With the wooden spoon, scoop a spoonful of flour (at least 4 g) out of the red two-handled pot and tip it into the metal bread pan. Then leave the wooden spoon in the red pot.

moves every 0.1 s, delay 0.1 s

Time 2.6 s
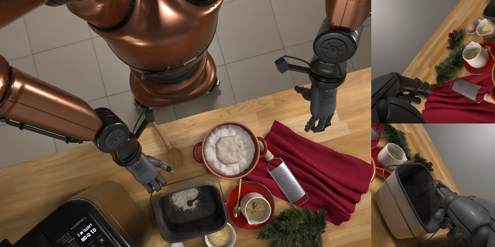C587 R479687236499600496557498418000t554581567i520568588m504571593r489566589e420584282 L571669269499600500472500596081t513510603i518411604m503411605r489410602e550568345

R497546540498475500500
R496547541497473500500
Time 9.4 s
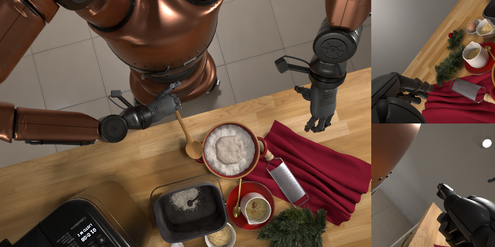C587 R494705280534591524585459532000t546584565i520540549m504540551r490539549e394634267 L571669269499600500472500596081t513510603i518411604m503411605r489410602e550568345

R530480505511505500500i500501498m500501497r500501498
R531481504512505500500m500501497
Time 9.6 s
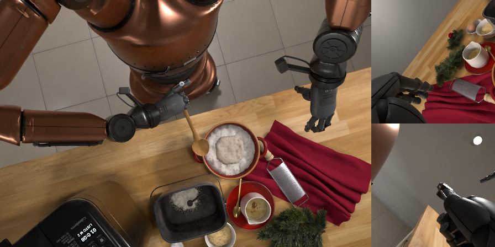C587 R501701281536588531586456525000t546584565i519540548m504540549r490539549e398634265 L571669269499600500472500596081t513510603i518411604m503411605r489410602e550568345

R532481503512505500500m500501497r500501498
R533483502512505501500m500501497
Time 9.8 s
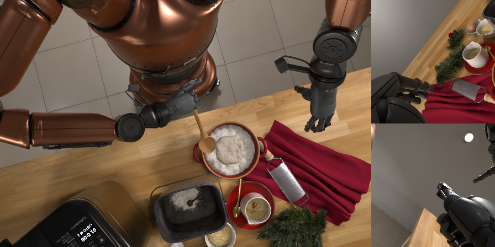C587 R508696282536585537587455518000t546584565i519539547m504539548r490539548e402634263 L571669269499600500472500596081t513510603i518411604m503411605r489410602e550568345

R534486501513505501500m500501497r499501498
R534488500513504501500m500501497r499501498
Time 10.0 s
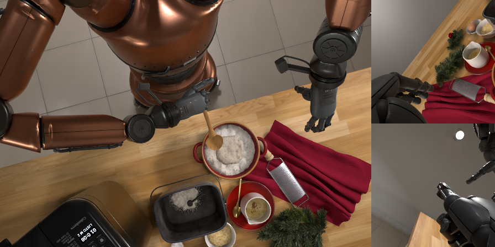C587 R515692283537582544588454511000t546584565i519539547m504539547r490538548e407635260 L571669269499600500472500596081t513510603i518411604m503411605r489410602e550568345

R533491499513504501500r500501498
R528493499511504501500r500501498
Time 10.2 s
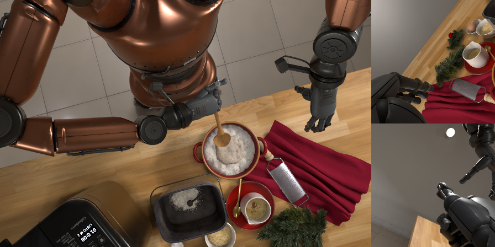C587 R522690284538578551589455503000t546584565i519539547m504538546r489538547e413636258 L571669269499600500472500596081t513510603i518411604m503411605r489410602e550568345

R521496499508503501500m500502498r500501498
R513497499505501500500r500501498
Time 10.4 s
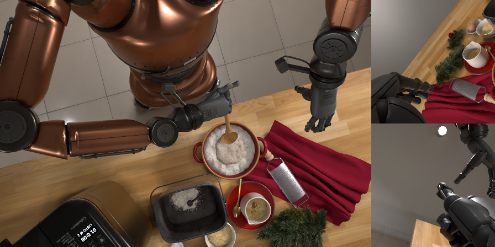C587 R529688284538573556590456496000t546584565i519539547m504538545r490538547e419638256 L571669269499600500472500596081t513510603i518411604m503411605r489410602e550568345

Rr500501498
Rr500501498
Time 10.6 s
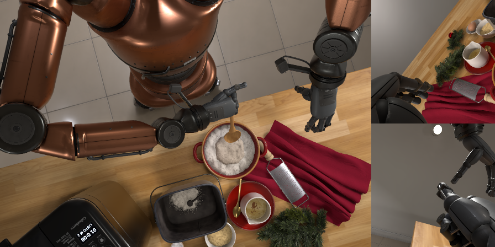C587 R532687283539571559590456494000t546584565i519539547m504538545r490537546e421639256 L571669269499600500472500596081t513510603i518411604m503411605r489410602e550568345

R500500501500501500500r500501498
R500500501r500501498
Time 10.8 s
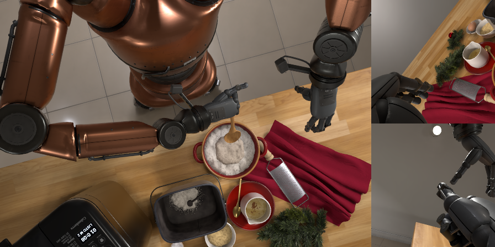C587 R532687283539571559590456494000t546584565i519539547m504538545r490537545e422639256 L571669269499600500472500596081t513510603i518411604m503411605r489410602e550568345

Rr500501498
R501501501500502500500r500501498
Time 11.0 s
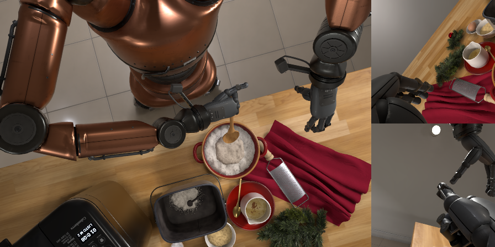C587 R532687284539570559590456493000t546584565i519539547m504538545r490537545e421639256 L571669269499600500472500596081t513510603i518411604m503411605r489410602e550568345

R504504503502504500500r500501498
R506508504504507501500
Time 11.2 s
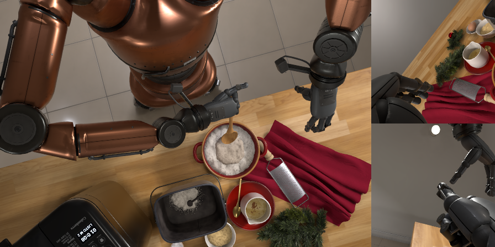C587 R533688284540570559589456491000t546584565i519539547m504538545r490536544e421641256 L571669269499600500472500596081t513510603i518411604m503411605r489410602e550568345

R508513503506509501500r499501498
R506517498507507501500
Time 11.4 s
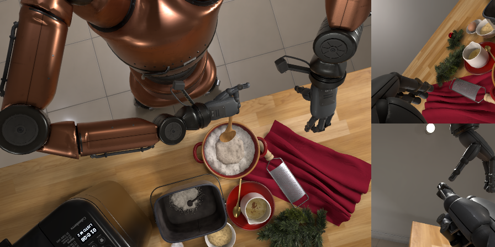C587 R534689284542569559589457486000t546584565i519539547m504538544r490536543e421643256 L571669269499600500472500596081t513510603i518411604m503411605r489410602e550568345

R504519490507503501500r500501498
R502520487505500500500r500501498
